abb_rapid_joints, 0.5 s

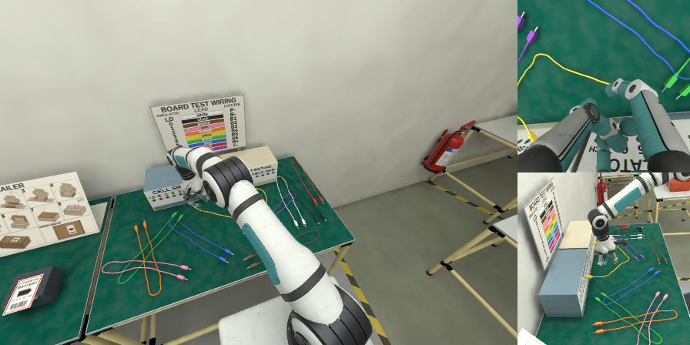R joints -21 61 57 -5 74 2, 679 214 983, -16 -15 -97, 92 33 -21, 39, tips 0 28 100, 17 -6 147, 16 22 109, -16 22 108, -17 -5 146. Torso joints 780. Base. Camera 22 162 1731, 69 -24 -68, -32 -95 0
MoveAbsJ [-20.9,61.1,56.5,-5.0,74.3,2.2], vmax, fine, tool0;
g_MoveTo 39.4;
Set_thumb [0.0,28.3,99.6];
Set_index [17.4,-6.0,146.9];
Set_middle [16.2,22.2,108.7];
Set_ring [-16.1,22.0,108.2];
Set_little [-17.5,-5.3,146.1];
Set_torso [779.6];
Set_base [0.0,0.0,0.0];

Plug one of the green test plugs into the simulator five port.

MoveAbsJ [-30.8,65.9,48.8,-16.1,76.4,-43.9], vmax, fine, tool0;
Set_thumb [0.0,28.5,99.8];
Set_index [17.3,-6.1,146.9];
Set_middle [15.7,22.2,109.0];
Set_ring [-15.6,22.2,107.8];
Set_little [-17.1,-5.5,146.2];
